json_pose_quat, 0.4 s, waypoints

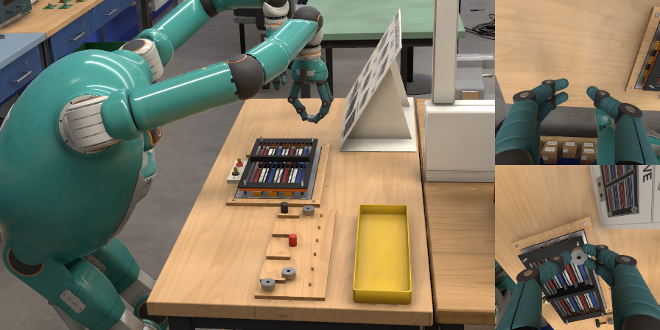R 537 94 99, 1 0 -100, 94 -33 1, 14, tips 0 -16 145, 12 15 146, -12 15 146. L 448 294 127, -1 0 -100, -7 -100 0, 27, tips 0 23 146, 12 -21 147, -12 -22 146. Base. Camera 575 -1830 779, -10 92 -39, 100 8 -6
{"right": {"position": [0.537, 0.094, 0.099], "rotation": [0.004, 0.815, 0.579, 0.005], "gripper": 0.014, "thumb": [0.000, -0.016, 0.145], "index": [0.012, 0.015, 0.146], "middle": [-0.012, 0.015, 0.146]}, "left": {"position": [0.448, 0.294, 0.127], "rotation": [0.001, -0.999, 0.033, 0.004], "gripper": 0.027, "thumb": [0.000, 0.023, 0.146], "index": [0.012, -0.021, 0.147], "middle": [-0.012, -0.022, 0.146]}, "base": [0.000, 0.000, 0.000]}

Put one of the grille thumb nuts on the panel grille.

{"right": {"position": [0.536, 0.094, 0.073], "rotation": [0.016, 0.815, 0.579, 0.012], "gripper": 0.000, "thumb": [0.000, 0.000, 0.137], "index": [0.012, 0.001, 0.140], "middle": [-0.012, 0.003, 0.141]}, "left": {"gripper": 0.028, "index": [0.012, -0.022, 0.147]}}
